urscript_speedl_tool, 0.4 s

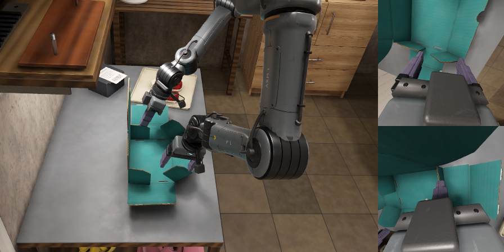R -94 881 1015, -40 89 -19, -16 14 98, 0. L 30 865 803, -30 94 18, 95 28 13, 84. Base. Camera 964, 5 66 75, 100 -8 0

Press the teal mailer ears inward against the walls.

speedl(in_tool([0.000, 0.000, 0.000, 0.00, 0.00, 0.00]), a=5) # right
rq_move(255) # right
speedl(in_tool([-0.007, -0.110, 0.051, -0.60, -0.02, -0.06]), a=5) # left
rq_move(27) # left
set_base([-0.001, 0.000, 0.000])
